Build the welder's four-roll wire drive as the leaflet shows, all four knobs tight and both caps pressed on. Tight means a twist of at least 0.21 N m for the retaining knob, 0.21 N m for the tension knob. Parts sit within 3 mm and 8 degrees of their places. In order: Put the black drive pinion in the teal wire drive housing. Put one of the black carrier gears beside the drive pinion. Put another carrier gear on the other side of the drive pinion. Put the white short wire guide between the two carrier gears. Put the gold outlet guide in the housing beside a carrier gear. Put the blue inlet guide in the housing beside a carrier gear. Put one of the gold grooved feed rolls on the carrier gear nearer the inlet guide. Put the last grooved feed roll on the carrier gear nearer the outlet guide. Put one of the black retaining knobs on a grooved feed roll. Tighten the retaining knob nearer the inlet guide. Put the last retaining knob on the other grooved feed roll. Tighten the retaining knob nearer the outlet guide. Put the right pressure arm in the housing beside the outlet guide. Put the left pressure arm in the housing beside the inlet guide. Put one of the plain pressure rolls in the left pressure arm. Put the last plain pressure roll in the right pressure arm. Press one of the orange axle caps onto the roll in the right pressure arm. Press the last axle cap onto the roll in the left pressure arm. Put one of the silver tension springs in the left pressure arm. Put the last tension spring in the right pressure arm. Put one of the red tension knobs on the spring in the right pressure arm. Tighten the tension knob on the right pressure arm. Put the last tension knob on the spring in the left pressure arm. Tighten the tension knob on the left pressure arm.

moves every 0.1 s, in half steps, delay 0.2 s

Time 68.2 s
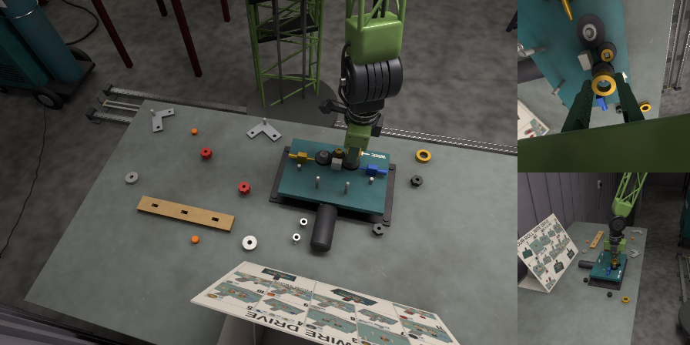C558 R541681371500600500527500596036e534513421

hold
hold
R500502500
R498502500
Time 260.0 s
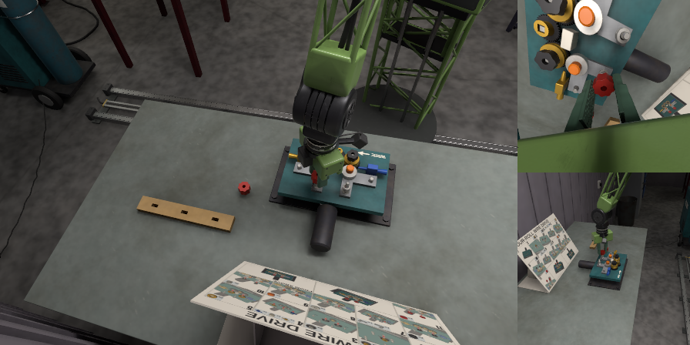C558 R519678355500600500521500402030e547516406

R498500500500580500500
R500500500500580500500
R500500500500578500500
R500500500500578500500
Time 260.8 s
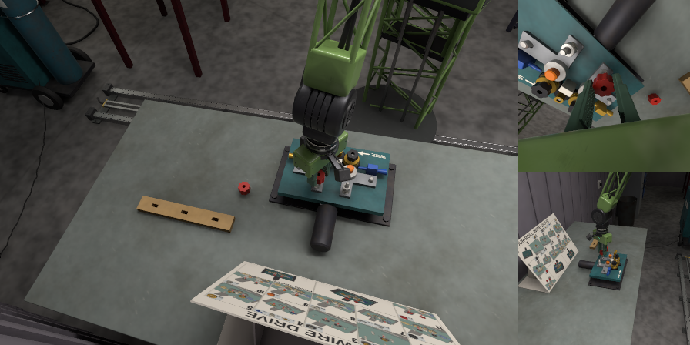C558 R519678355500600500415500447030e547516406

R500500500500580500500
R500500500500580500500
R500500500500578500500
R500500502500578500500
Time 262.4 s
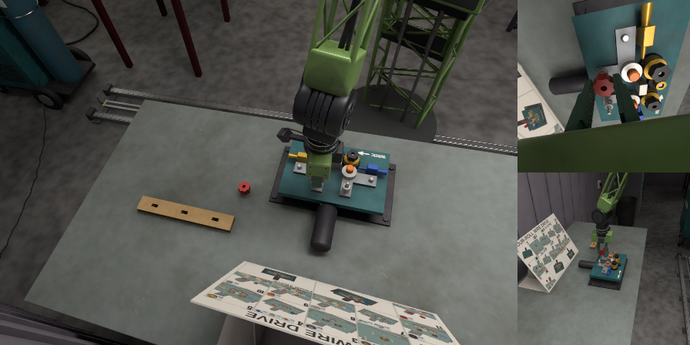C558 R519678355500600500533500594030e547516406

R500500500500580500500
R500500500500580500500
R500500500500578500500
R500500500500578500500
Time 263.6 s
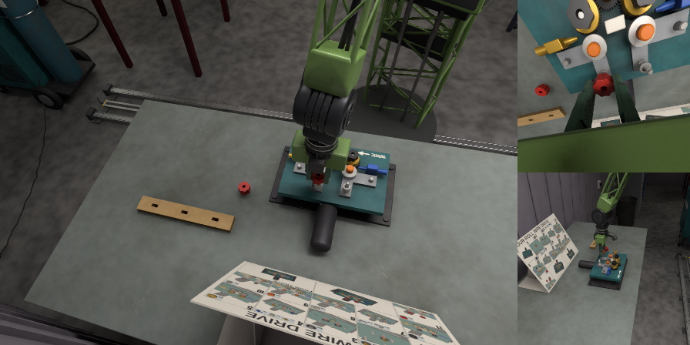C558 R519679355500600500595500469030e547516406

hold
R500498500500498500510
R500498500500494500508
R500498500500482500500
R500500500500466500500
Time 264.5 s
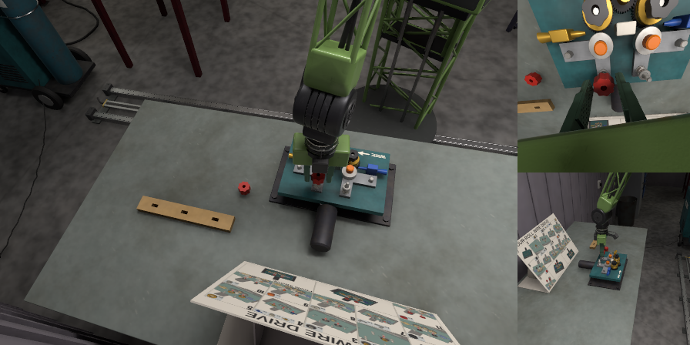C558 R519678355500600500600500502038e547516406

R500500500500422500500
R500500500500422500500
R500500500500422500500
R500500500500422500500
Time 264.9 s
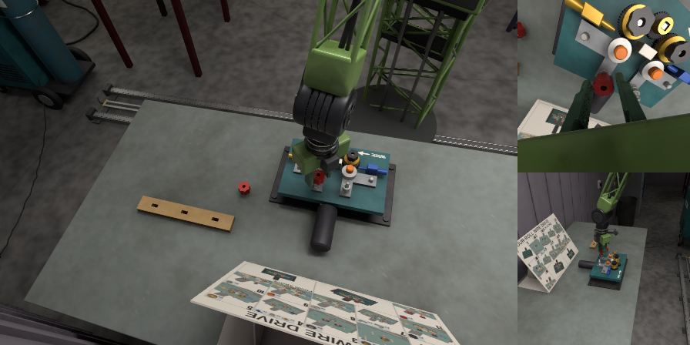C558 R519678355500600500581500559038e547516406

R500500500500422500500
R500500500500422500500
R500500500500422500500
R500500500500422500500
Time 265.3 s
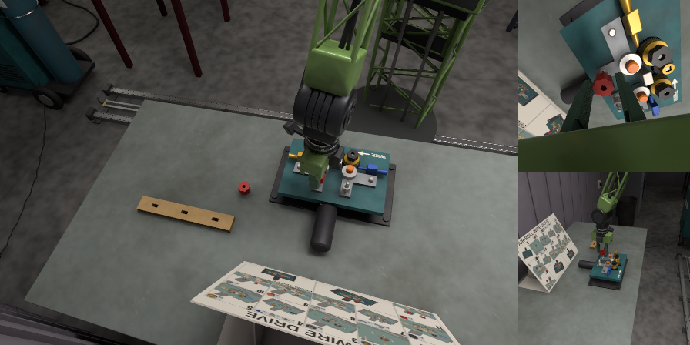C558 R519678355500600500532500595038e547516406

R498500500500422500500
R498500500500424500500
R500500500500424500500
R502500500500422500500
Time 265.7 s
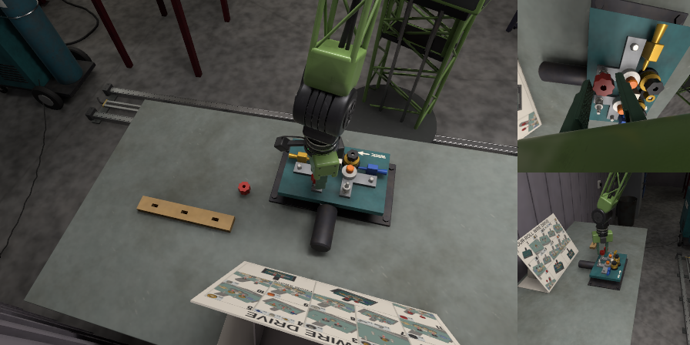C558 R518678355500600500472500596038e547516406

R500500500500422500500
R500500500502422500500
R500500500502422500500
R500500500500422500500
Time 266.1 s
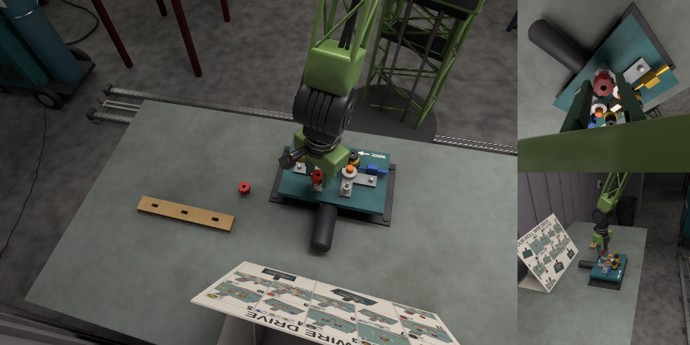C558 R518678355500600500423500563038e547516406

R500500500500422500500
R500500500500422500500
R500500500500422500500
R500500502500422500500
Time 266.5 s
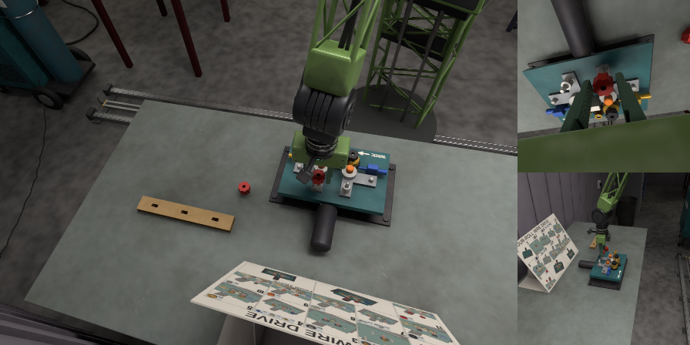C558 R519678355500600500400500508038e547516406

R500500500500422500500
R500500500500422500500
R500500500500422500500
R500500500500424500500
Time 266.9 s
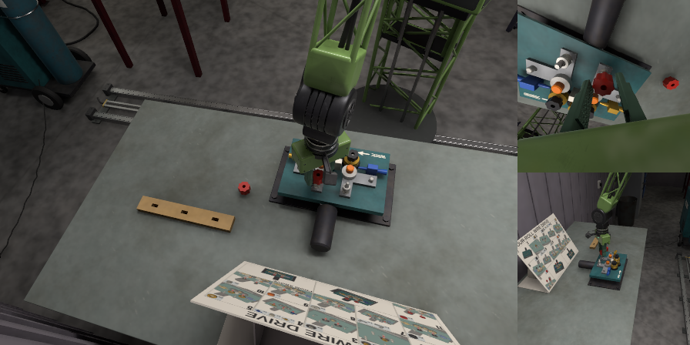C558 R518678355500600500414500449038e547516406

R500500500500424500500
R500500500500422500500
R500500500500422500500
R500500500500422500500
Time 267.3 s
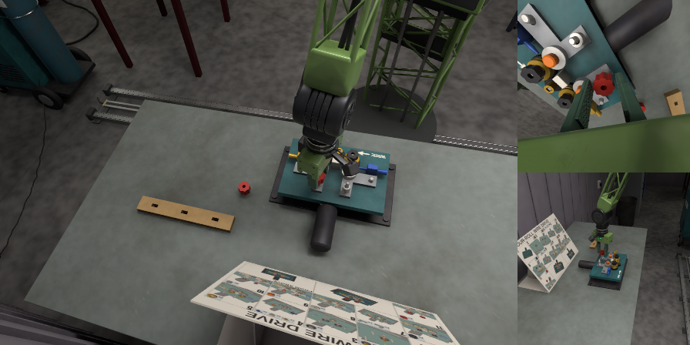C558 R519678355500600500458500409038e547516406

R500500500500422500500
R500500500500422500500
R500500500500422500500
R500500500500422500500
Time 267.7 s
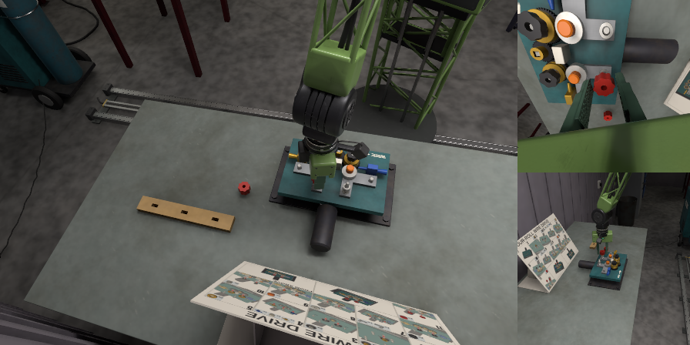C558 R519678355500600500517500401038e547516406

R500500500500422500500
R500500500500432500500
R500500500500462500500
hold
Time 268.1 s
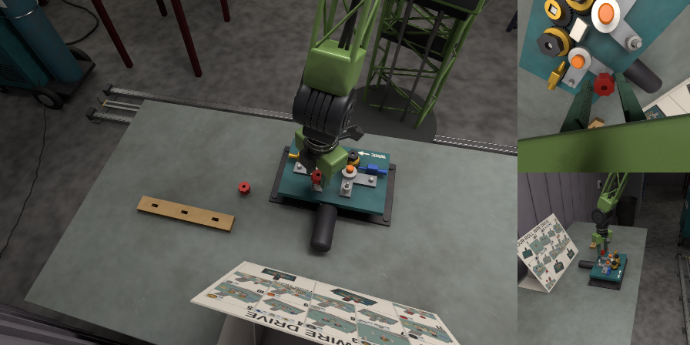C558 R519678355500600500570500428038e547516406

hold
R500500500500502500481
R500500500500504500500
R500502500500512500500
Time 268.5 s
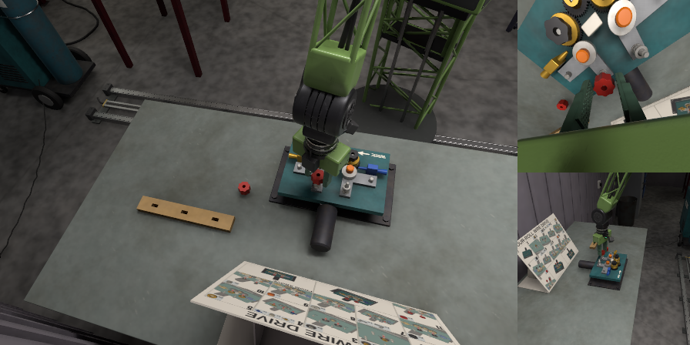C558 R519678355500600500577500436038e547516406

R500500500500522500500
R500500500500546500500
R500500500500568500500
R498500500500576500500
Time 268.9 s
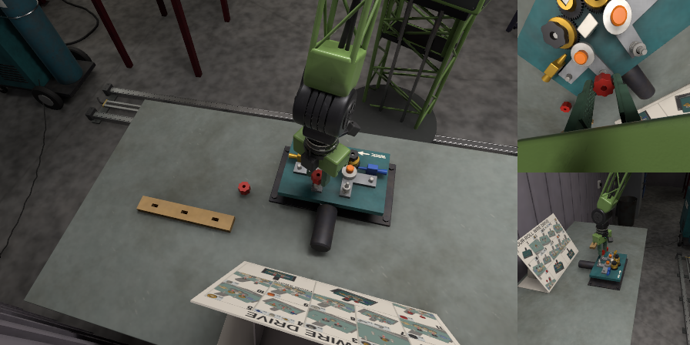C558 R519678355500600500567500426030e547516406

R498500500500578500500
R500500500500580500500
R500500500500580500500
R500500500500580500500
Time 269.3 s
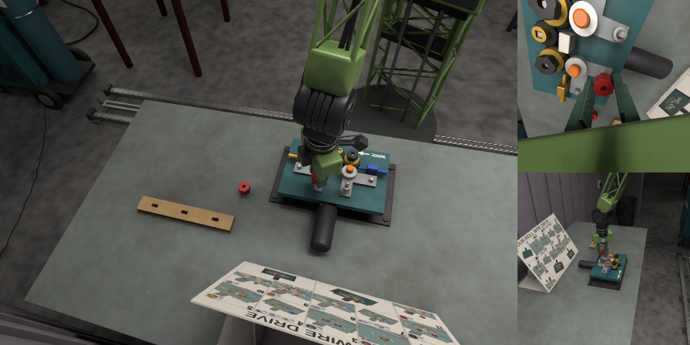C558 R519678355500600500514500401030e547516406

R498500500500578500500
R498500500500578500500
R498500500500580500500
R500500500500580500500
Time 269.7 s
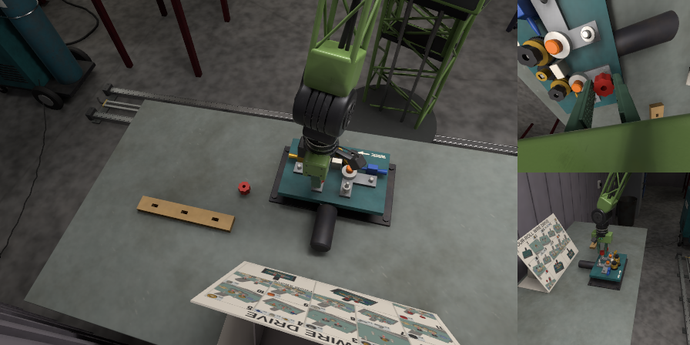C558 R519678355500600500454500411030e547516406

R500500500500578500500
R500500500500578500500
R498500502500580500500
R500500502500580500500
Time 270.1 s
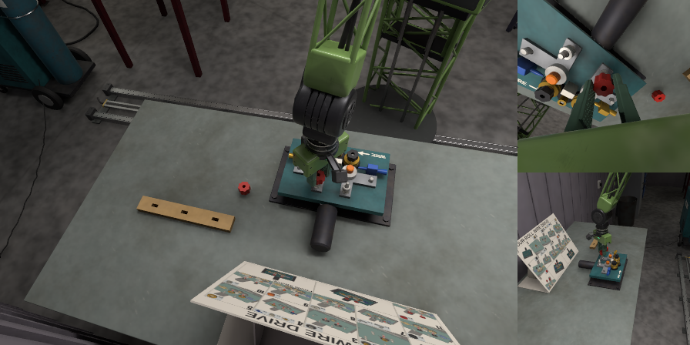C558 R519679355500600500411500454030e547516406

R500500500500578500500
R500500500500578500500
R500500500500580500500
R500500502500580500500
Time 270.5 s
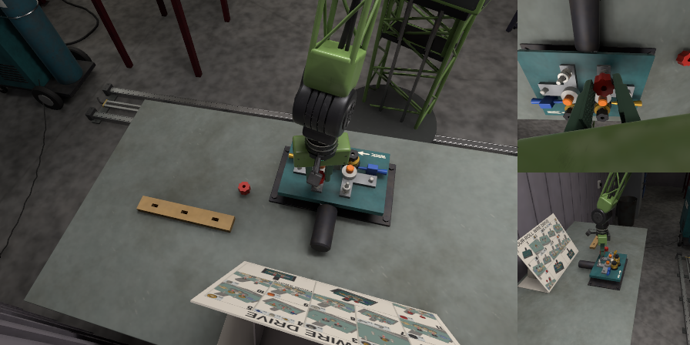C558 R519679355500600500401500514030e547516406

R500500502500578500500
R500500500500578500500
R500500500500578500500
R500500500500580500500
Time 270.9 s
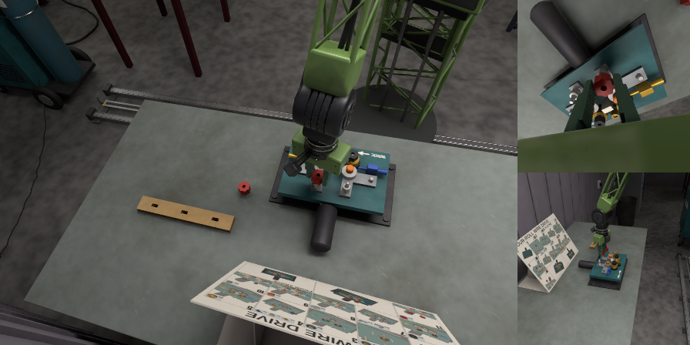C558 R519679355500600500427500568030e547516406

R500500500500580500500
R500500500500578500500
R500500500500578500500
R500500500500580500500
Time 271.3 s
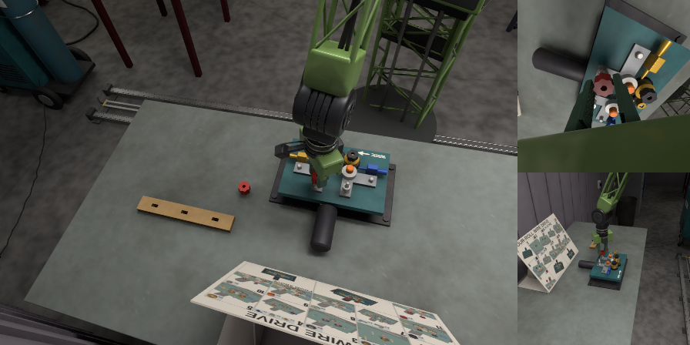C558 R518679355500600500480500598030e547516406

R500500500500580500500
R500500500500578500500
R500500500500578500500
R500500500500580500500
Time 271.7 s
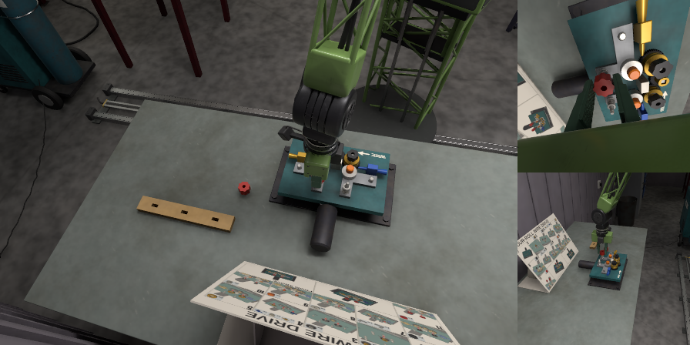C558 R519679355500600500540500592030e547516406

R500500500500580500500
R500500500500578500500
R500500500500578500500
R500500500500580500500
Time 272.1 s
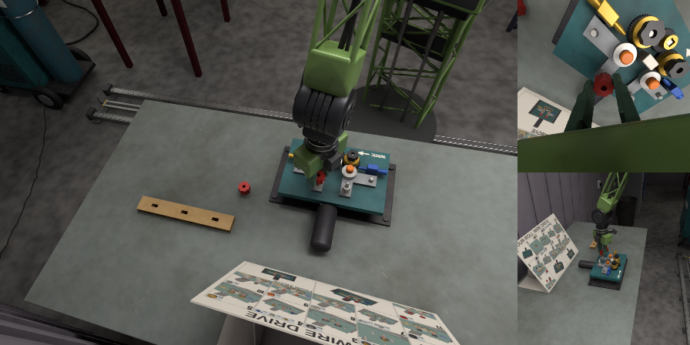C558 R519679355500600500586500552030e547516406

R500500500500580500500
R500500500500578500500
R500500500500568500500
R500500500500538500500
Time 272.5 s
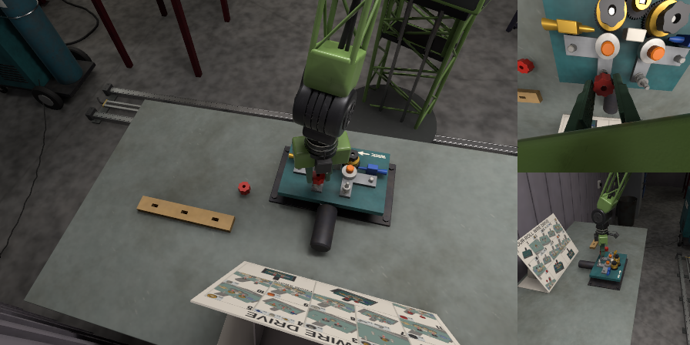C558 R519679355500600500600500493030e547516406

hold
R500500500500502500500
hold
hold
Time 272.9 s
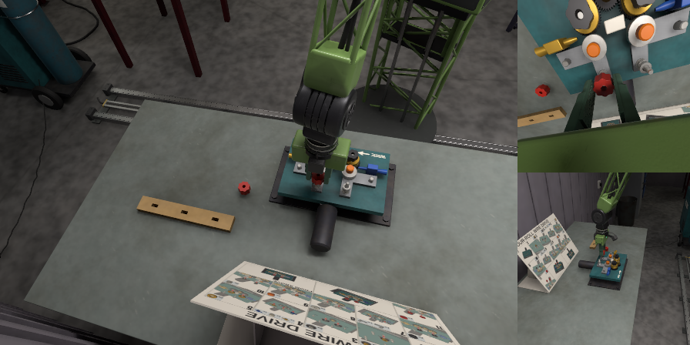C558 R519679355500600500595500469030e547516406

R500500500500498500510
R500500500500494500508
R500500500500482500500
R500500500500466500500
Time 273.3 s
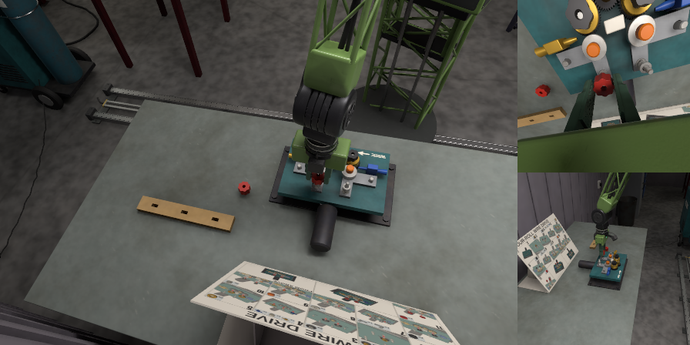C558 R519679355500600500595500470039e547516406

R500500500500444500500
R500500500500428500500
R500500500500422500500
R500500500500420500500
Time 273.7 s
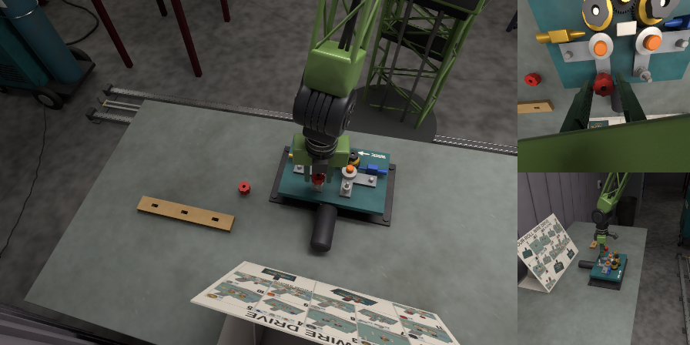C558 R519679355500600500600500503038e547516406

R500500500500420500500
R500500500500422500500
R500500500500422500500
R500500500500420500500
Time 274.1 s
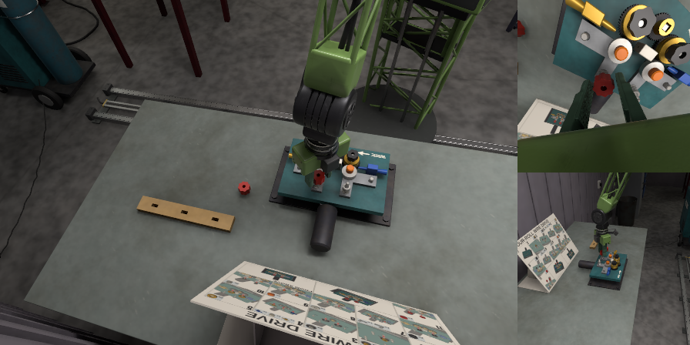C558 R519679355500600500580500560038e547516406

R500500500500420500500
R498500500500420500500
R498500500500420500500
R500500500500422500500
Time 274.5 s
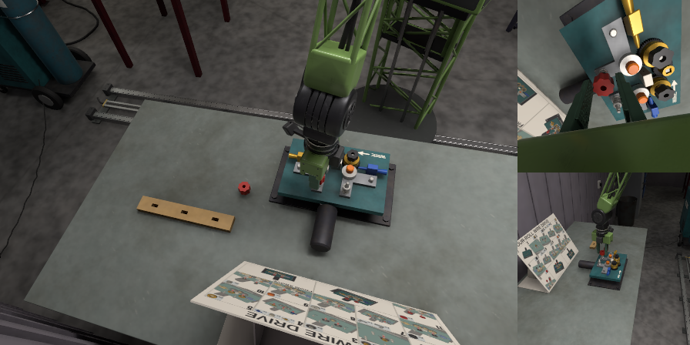C558 R519679355500600500530500595038e547516406

R502500500500422500500
R500500500500420500500
R500500500500420500500
R500500500500420500500
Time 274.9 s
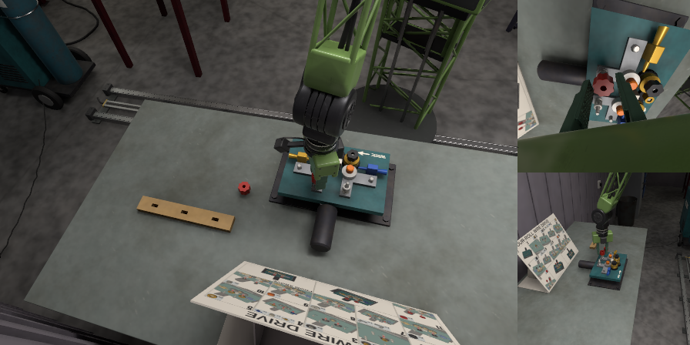C558 R519679355500600500469500595038e547516406

R500500500500420500500
R500500500500422500500
R500500500500422500500
R500500500500420500500
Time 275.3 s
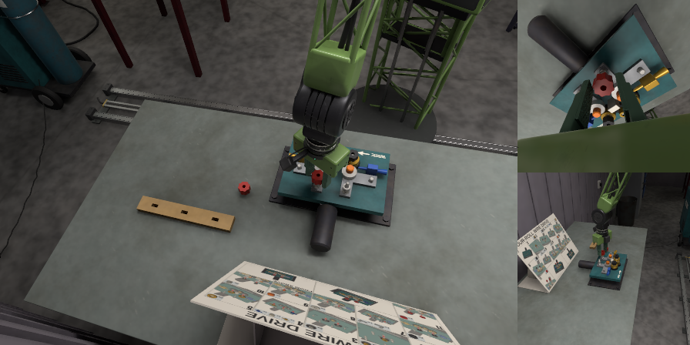C558 R519679355500600500419500559038e547516406

R500500500500426500500
R500500500502456500500
R500500500502486500500
R500500500500498500500
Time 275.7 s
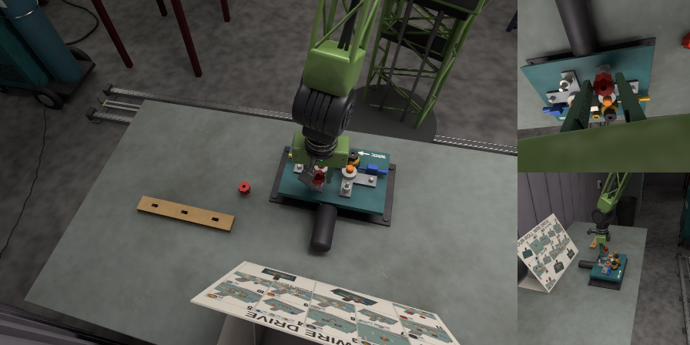C558 R519679355500600500400500507038e547516406

hold
hold
R500500500500502500481
R500500500500504500500
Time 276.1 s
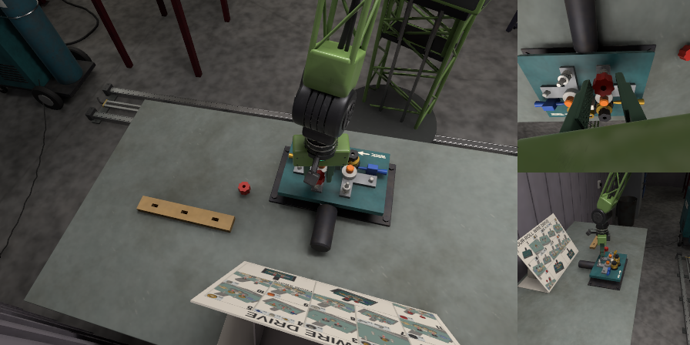C558 R518679355500600500400500505038e547516406

R500500500500510500500
R500500500500522500500
R500500500500546500500
R500500500500568500500
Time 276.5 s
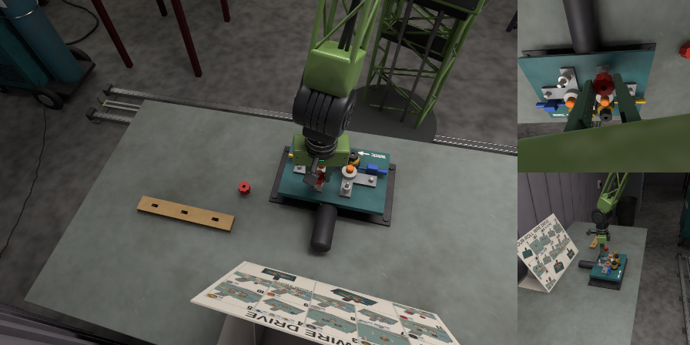C558 R519679355500600500401500511031e547516406

R500500500500576500500
R498500500500578500500
R498500500500578500500
R500500500500578500500
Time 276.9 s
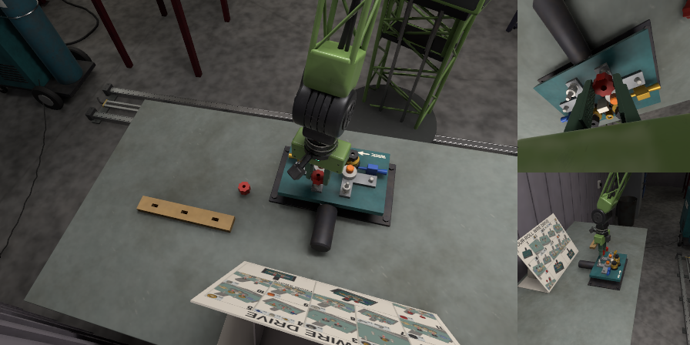C558 R519679355500600500419500558031e547516406

R500500500500578500500
R498500500500578500500
R498500500500580500500
R498500500500580500500
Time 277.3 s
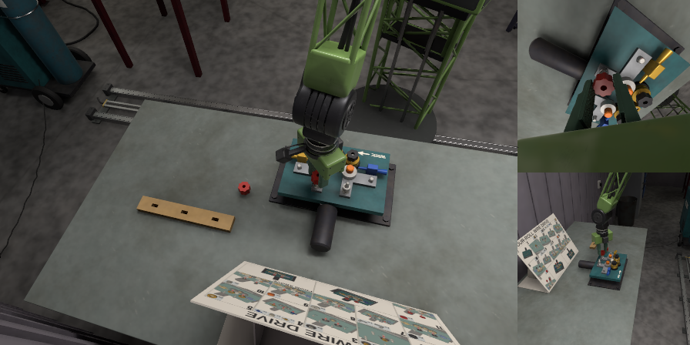C558 R519679355500600500467500594031e547516406

R498500500500578500500
R498500500500578500500
R498500500500578500500
R498500500500580500500
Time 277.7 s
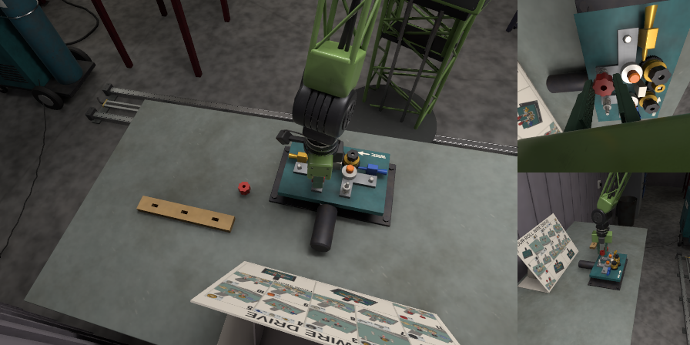C558 R519679355500600500527500596031e547516406

R500500500500580500500
R500500500500580500500
R498500500500582500500
R498500500500582500500
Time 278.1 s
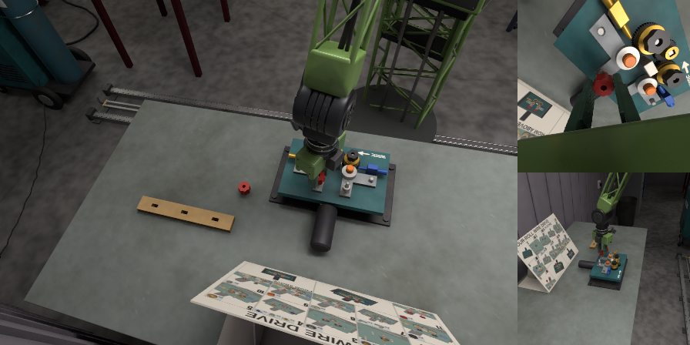C558 R519679355500600500576500564031e547516406

R500500500500574500500
R500500498500546500500
R500500500500518500500
hold
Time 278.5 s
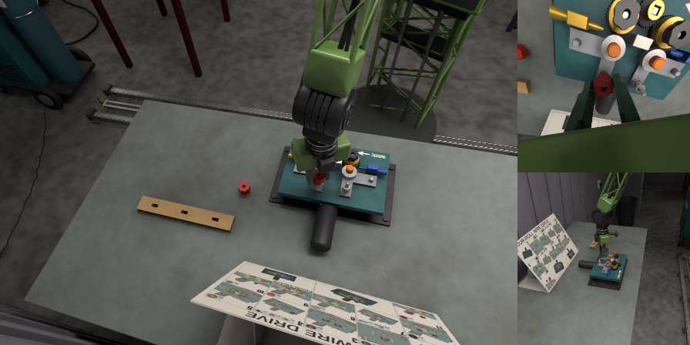C558 R519679355500600500599500516031e547516406

hold
R500500500500504500513
hold
hold
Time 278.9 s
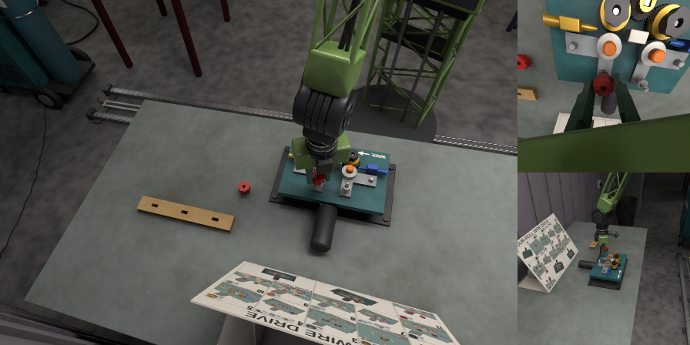C558 R519679355500600500599500513032e547516406

hold
hold
hold
R498474500500490500500
R494442501500478500500
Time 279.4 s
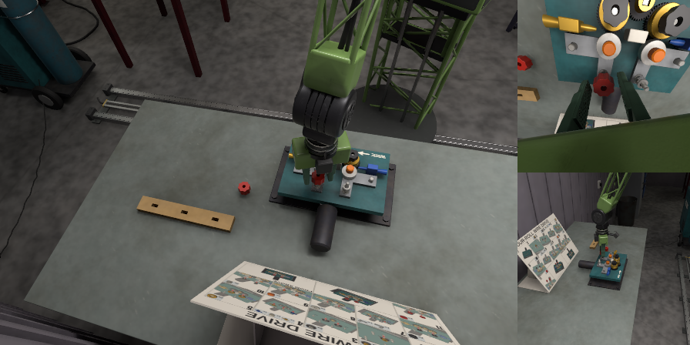C558 R519679355500600500599500512044e547516406

R481414505500458500500
R467402505500438500500
R451416507500432500500
R440436510500430500500
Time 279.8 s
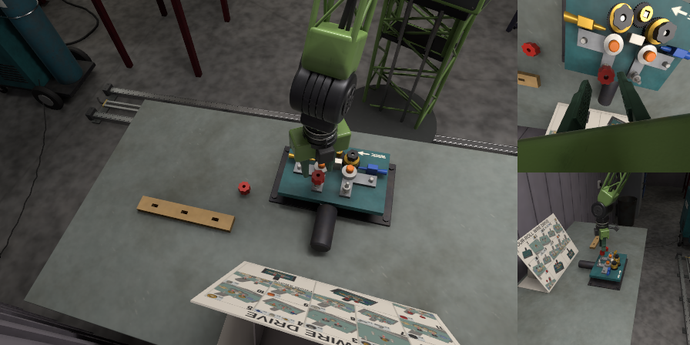C558 R515665355500600500593500536044e548505415

R430460510502430500500
R426478512502432500500
R424494510500432500500
R426508510500430500500
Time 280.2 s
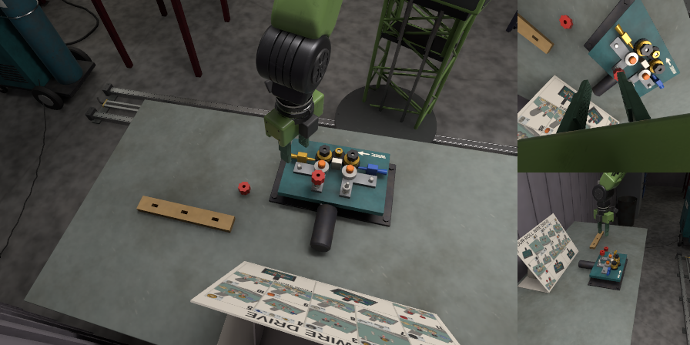C558 R502652358500600500561500579044e542502422

R430518512500430500500
R436534511500430500500
R440550510500428500500
R451568507500426500500
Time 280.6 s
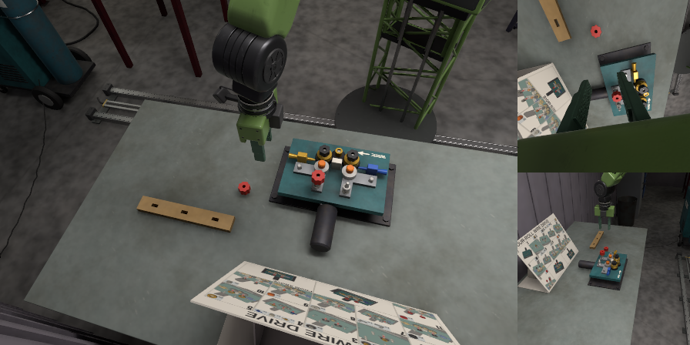C558 R485654360500600500512500599044e532508423

R461580507500426502500
R471590504498428502500
R479598503500432500500
R486588502500446500500
